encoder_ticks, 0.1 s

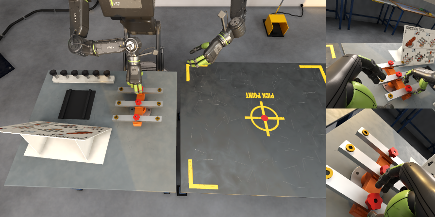R joints 58 4 -77 97 22 -98 78, 457 81 118, 0 -1 -100, 100 2 0, 43, tips 15 18 124, 24 76 125, 6 76 125, -10 40 66, -22 39 60. L joints 67 94 -73 102 150 -51 -8, 406 337 293, -13 -81 -57, -99 16 0, 44, tips 15 -17 124, 24 -76 125, 7 -76 125, -10 -40 66, -21 -39 60. Torso joints 413. Base. Camera 1013 252 965, -45 -4 -89, -4 100 -3
2711,2094,1176,3153,2295,939,2932,43,15,18,124,24,76,125,6,76,125,-10,40,66,-22,39,60,2809,3122,1212,3209,3760,1473,1952,44,15,-17,124,24,-76,125,7,-76,125,-10,-40,66,-21,-39,60,413,0,0,2048

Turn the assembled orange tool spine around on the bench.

2698,2097,1166,3145,2282,956,2934,44,15,18,124,24,76,126,6,76,125,-10,40,66,-21,39,59,2808,3122,1212,3209,3760,1473,1951,44,15,-18,124,24,-76,125,7,-77,125,-10,-40,66,-21,-39,60,413,0,0,2048
